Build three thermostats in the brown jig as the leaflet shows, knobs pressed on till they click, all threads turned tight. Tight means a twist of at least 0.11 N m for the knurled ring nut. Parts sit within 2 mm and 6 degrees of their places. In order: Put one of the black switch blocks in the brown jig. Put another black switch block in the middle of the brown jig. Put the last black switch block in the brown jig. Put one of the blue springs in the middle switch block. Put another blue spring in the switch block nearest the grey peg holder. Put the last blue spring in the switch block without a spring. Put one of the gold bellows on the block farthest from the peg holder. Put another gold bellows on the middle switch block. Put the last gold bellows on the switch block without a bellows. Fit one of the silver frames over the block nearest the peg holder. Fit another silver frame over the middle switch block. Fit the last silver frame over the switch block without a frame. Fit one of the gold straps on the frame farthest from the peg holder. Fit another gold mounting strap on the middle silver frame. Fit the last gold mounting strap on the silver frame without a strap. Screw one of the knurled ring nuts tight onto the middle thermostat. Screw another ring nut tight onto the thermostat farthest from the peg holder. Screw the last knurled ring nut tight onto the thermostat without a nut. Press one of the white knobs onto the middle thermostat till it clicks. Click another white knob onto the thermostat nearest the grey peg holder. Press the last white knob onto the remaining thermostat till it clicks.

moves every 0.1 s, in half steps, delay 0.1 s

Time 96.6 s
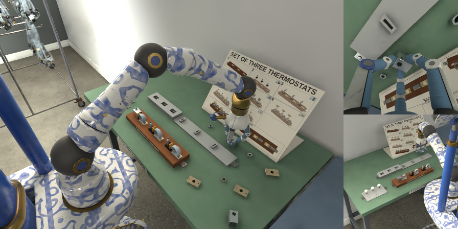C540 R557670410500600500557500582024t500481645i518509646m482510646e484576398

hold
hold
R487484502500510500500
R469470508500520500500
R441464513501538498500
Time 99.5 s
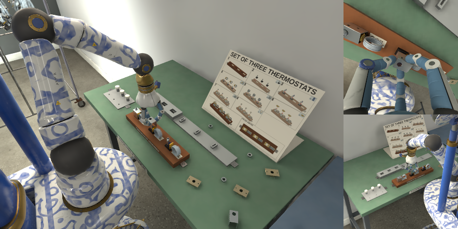C540 R474660427502600499561498421024t500481645i518510646m482510646e413553397

hold
hold
hold
hold
R500500500
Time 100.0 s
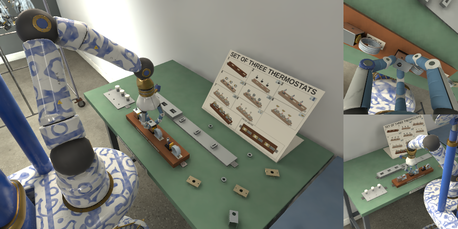C540 R474662427502600499561498421024t500481645i518510646m482510646e414553398

R500502500498498499500
hold
R500502500
R498508499
R498512499
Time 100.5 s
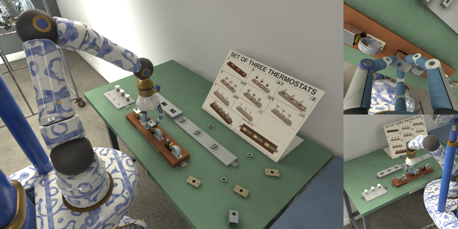C540 R474662427502600498561497421024t500481645i518510646m482510646e414554399

hold
R501502498
hold
Ri486496493m514496494
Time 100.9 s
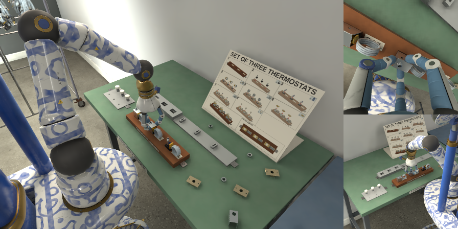C540 R474664426502600498561497421024t500481645i518510646m482510646e414554399

hold
hold
R500502500
R500504500t500505498i489496495m511497495
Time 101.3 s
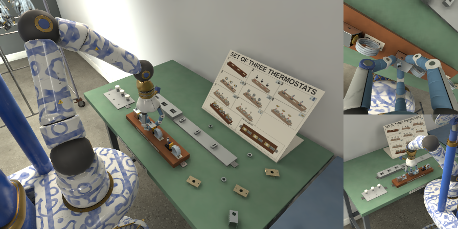C540 R474664427502600498561497421024t500481645i518510646m482510646e414554399

Rt500502500i496499499m504499499
Rt500499500i501500500m499500500
Rt500499500i501501500
Rt500498500i501501500m498501500
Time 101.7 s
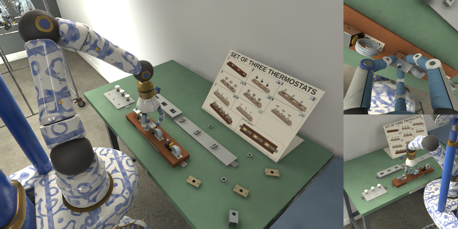C540 R474664427502600498561497421027t500480646i519510646m481510646e414554399

Rt500497500i501501500
Rt500496500i503502500m497502500
hold
R500500500t500498500m498502500
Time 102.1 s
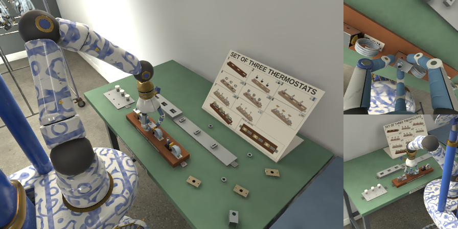C540 R474664426502600498561497421033t500476646i522512646m479512646e414554399

Rt500498500i501501500m498502500
Rt500497500i501501500
Rt500498501
Rt500498501
Rm499500501
hold
R500496500t500498500i502502500m498501500
R500478500
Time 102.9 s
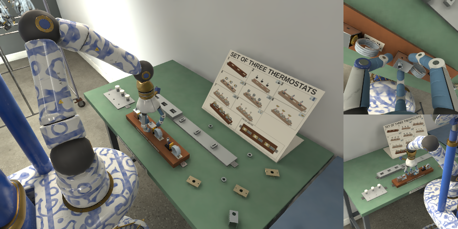C540 R474664427502600498561497421040t500472647i524513646m475514647e414554399

R504458495500502500500m499501500
R521452470500508500500
R541454443500516500500
R554472422500520500500e524484478
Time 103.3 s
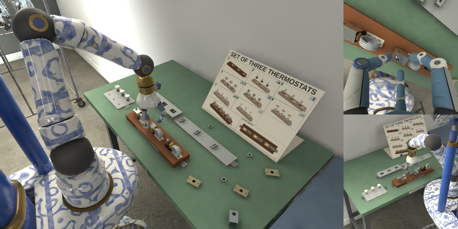C540 R477656422502600498558497419043t500470647i525515646m474515647e415550392

R559492414500522500500e532490491
R562502411500524500500e542492497
R564504408500524500500e550494501
R564504408498524499500
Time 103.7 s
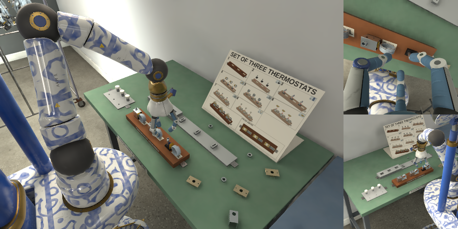C540 R490654404501600499543499410044t500470646i525515646m474515647e424548391

R563504409498524499500
R563506409500522500500
R564506408500522500500
R563506409498524499500
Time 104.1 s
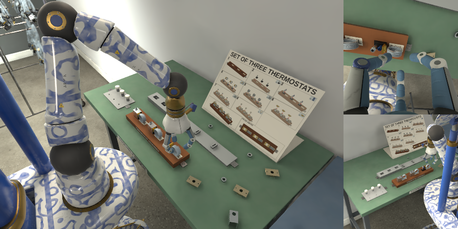C540 R504655385501600500527500404044t500470646i526515646m474515647e439548391

R562506411498524499500
R563506409500524500500
R563506409500524500500
R560506409500524500500e584532498
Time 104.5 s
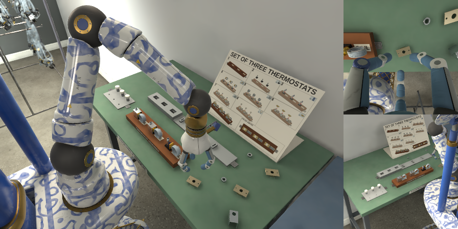C540 R518657365500600500509500400044t500470646i526515646m474515647e456552390

R562506411500522500500
R563506409498522499500
R562506408498524499500
R559508411500524500500
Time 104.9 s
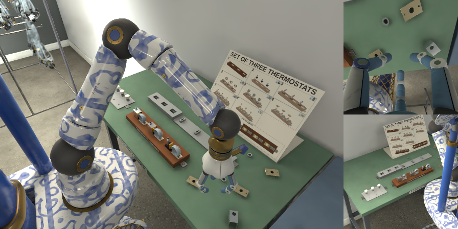C540 R532658346500600500492500400044t500470646i526515646m474515647e475560386

R557514419500522500500
R537524445500514497500
R518530473500506497500
R507520492
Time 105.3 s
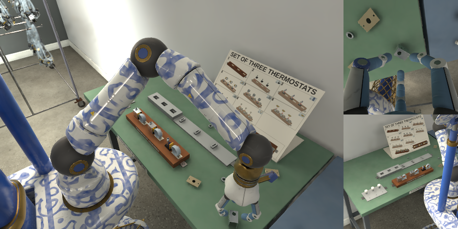C540 R542662332499600500478500402044t500470646i526515646m474515647e487568380

hold
hold
hold
hold
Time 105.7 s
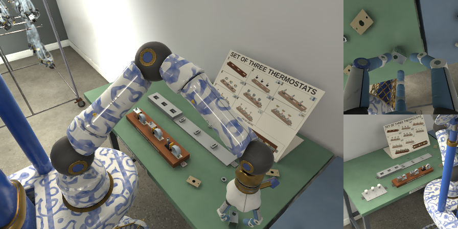C540 R543664331500600500478500402044t500470646i526515646m474515647e488568380

hold
R499510504
R496520510t500502500i499499500m502499500
R496522510t500503499i498498499m504498499
R498520506t500506498i493495498m508495497e506512508
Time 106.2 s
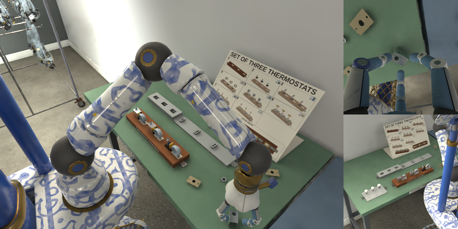C540 R542666333500600500478500402042t500471646i525515646m475514647e488569381

R499520502t500501500i500499500m501499500
R500516500t500503500i496498499m504498499
R500508500t500498501i502502501m497502501
Rt500498501m497502501
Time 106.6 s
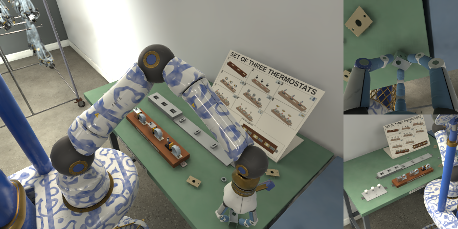C540 R542670333500600500478500402033t500475646i522512645m480512645e489571381

R500500500
Rt500502501i499499501m501499501
Rt500505500i497498501m504498500
Rt500506500
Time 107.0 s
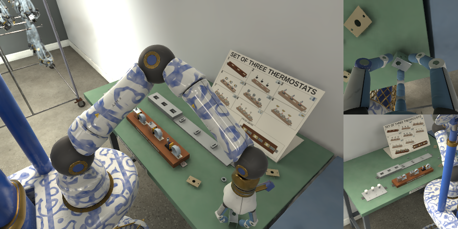C540 R542670333500600500478500402036t500474647i523513646m477513647e489571381

Rt500506500i496497500m505498500
Rt500501500i499499500m501500500
Rt500504498i494497497m505497498
Rt500508496i489494495m510494495
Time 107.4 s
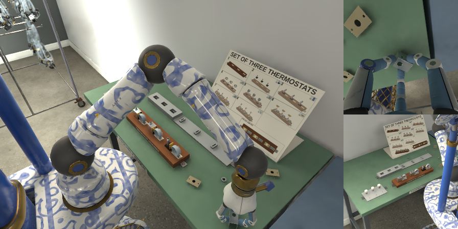C540 R542670333500600500478500402028t500479647i520511647m481511647e489571381

Rt500510495i486492493m514492493
hold
hold
R495478506500496500500t500508497i487494494
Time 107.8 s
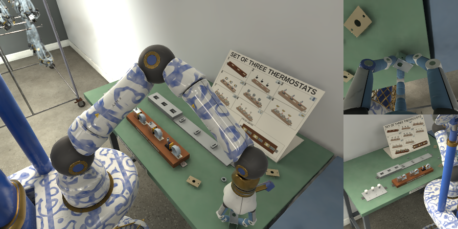C540 R542670333500600500478500402023t500482645i518510646m482510646e489571381

R487456518500492500500m512494494
R468450546500484500500
R453456573500476500500
R444468586499472502500
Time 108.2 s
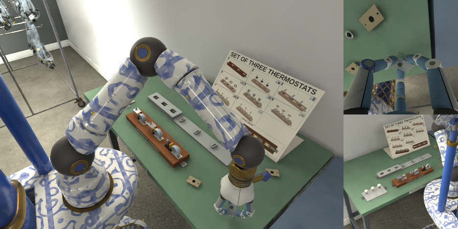C540 R537662340501600500487500401023t500482645i518510646m482510646e478562385

R440476588499470502500e413458533
R437480591500468500500
R437480594500468500500
R438482592499468502500
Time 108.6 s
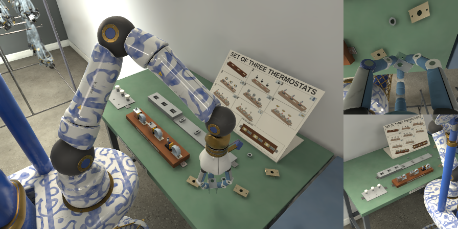C540 R524657359501600499510499401023t500482645i518510646m482510646e458552390

R438482592499468502500
R437482594499468502500m513495494
R437480591500468500500e423480488
R438480589502470501500e430484487
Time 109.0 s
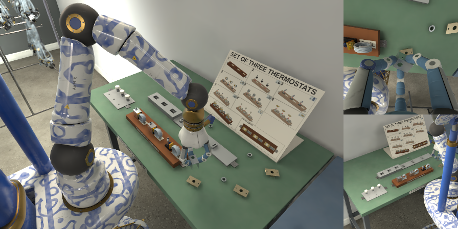C540 R510653378502600498534498406023t500482645i518510646m483510646e439547388

R437482594500468503500e437488485
R438486592499468502500
R441492586500470500500
R460510558502480501500
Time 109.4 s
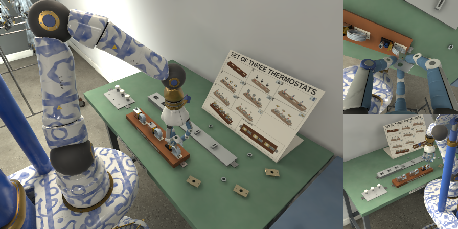C540 R496650398502600498555497417023t500482645i518510646m483510646e426545385

R479524530500490503500
R495518512
R497506503t500507497i486495494
hold
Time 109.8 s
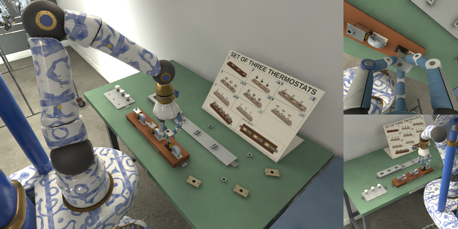C540 R492653404501600498561497421023t500482645i518510646m483510646e426546387

hold
R500518500
R498534499498500499500
R501540498
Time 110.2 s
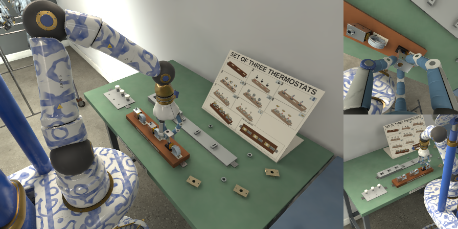C540 R492656404501600498561498421023t500482645i518510646m483510646e427547390

R501536498
R501520498m514496494
R500506500
hold
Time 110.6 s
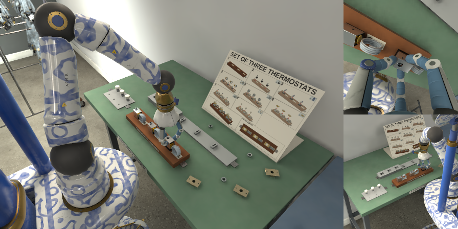C540 R492662404502600497561497421023t500482645i518510646m483510646e429548393

hold
hold
hold
R499502502
hold
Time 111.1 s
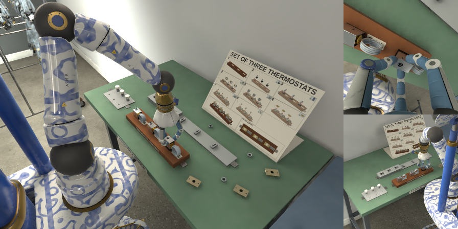C540 R492662404502600497561497421023t500483645i518510646m483510646e429548393

R500504500
R501508498
R500510500
R500506500
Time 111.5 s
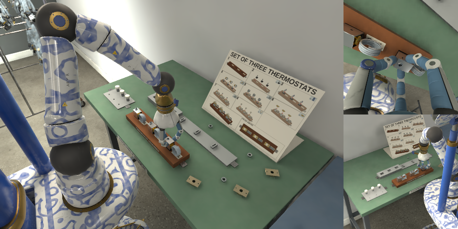C540 R492664404502600497561497421023t500483645i518510646m483510646e430549394

R498502499
hold
R500500500
Rt500506497i485495493
